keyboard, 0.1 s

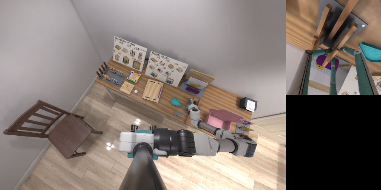R 516 1179 365, 28 77 57, -90 0 44, 14, tips 0 -10 199, 13 7 199, -14 6 199. Base. Camera 1235, -1 93 36, 100 1 0

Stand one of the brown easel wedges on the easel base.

> r5 x14
